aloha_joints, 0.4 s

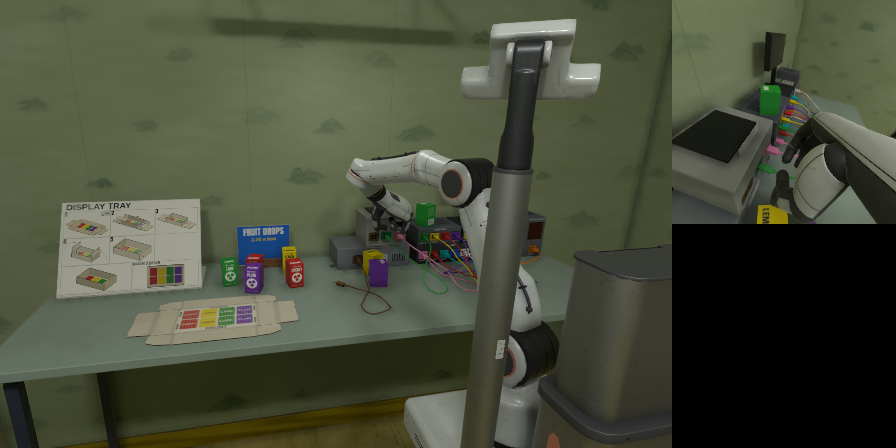R joints -17 23 78 -71 90 102, 741 32 975, 42 -2 -91, -4 -100 1, 4, tips 24 49 154, 25 86 157, 9 62 105, -14 57 94, -30 55 85. Torso joints 344. Base. Camera -556 524 1391, 94 -22 -27, -22 -97 1
[-0.296, 0.399, 1.366, -1.245, 1.567, 1.775, 0.03, 0.024, 0.049, 0.154, 0.025, 0.086, 0.157, 0.009, 0.062, 0.105, -0.014, 0.057, 0.094, -0.030, 0.055, 0.085, 0.344, 0.000, 0.000, 0.000]

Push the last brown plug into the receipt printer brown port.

[-0.369, 0.224, 1.596, -1.199, 1.410, 1.785, 0.07, 0.024, 0.044, 0.154, 0.024, 0.089, 0.156, 0.009, 0.062, 0.105, -0.014, 0.057, 0.094, -0.030, 0.055, 0.085, 0.344, 0.000, 0.000, 0.000]
